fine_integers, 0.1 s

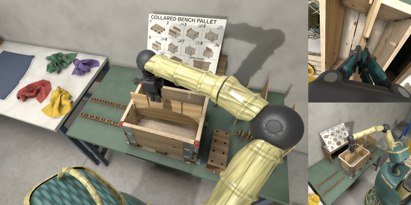R 624 94 345, -1 -6 -100, 100 9 -1, 6. Base. Camera 136 -205 1062, 51 33 -79, 41 -90 -11
62440,9359,34496,20921,22904,-781,560,0,0,0

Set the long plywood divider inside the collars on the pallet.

62440,9344,34295,20895,22869,-838,0,8,1,-3
